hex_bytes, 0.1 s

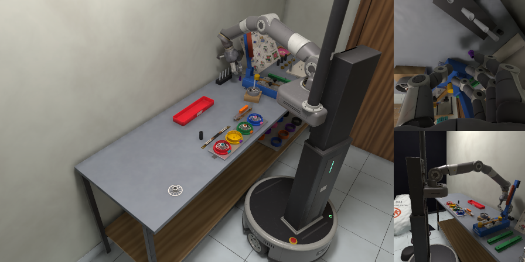R 279 1041 1985, 35 93 10, 17 -16 97, 28, tips 0 -27 176, 30 41 180, 0 25 178, -30 -9 172. Base. Camera 1949, 0 62 78, 100 0 0

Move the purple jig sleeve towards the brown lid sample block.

7F886684D80A81A7E7D098008008008008008008008008008007ED7ED800800800
